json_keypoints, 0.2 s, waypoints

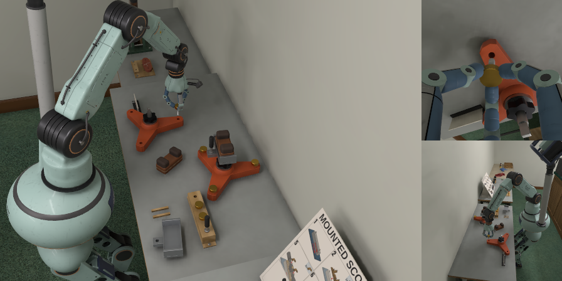R 391 352 107, 0 0 -100, -84 -54 0, 20, tips 0 -19 145, 15 9 145, -15 9 144. Base. Camera 97 -1091 1237, 21 71 -67, 96 -28 1
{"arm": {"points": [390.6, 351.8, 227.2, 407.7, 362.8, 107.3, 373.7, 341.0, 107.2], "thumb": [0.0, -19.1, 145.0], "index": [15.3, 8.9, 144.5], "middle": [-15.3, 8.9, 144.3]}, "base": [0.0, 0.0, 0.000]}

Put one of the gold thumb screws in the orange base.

{"arm": {"points": [390.2, 351.3, 221.4, 401.4, 358.8, 101.5, 379.6, 344.8, 101.4], "thumb": [0.0, 0.6, 134.2], "index": [-8.8, -5.8, 127.5], "middle": [8.8, -5.9, 128.2]}}
